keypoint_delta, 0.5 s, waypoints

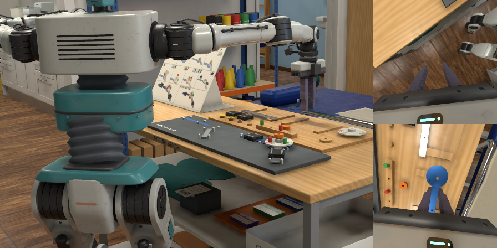R 418 449 1989, 0 100 0, 81 0 58, 23. L -401 361 2122, 0 100 0, 15 0 -99, 50. Base. Camera 522, -1 24 97, 100 4 0

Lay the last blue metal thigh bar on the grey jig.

R416489511530499505469499494 L500500500500500500500500500
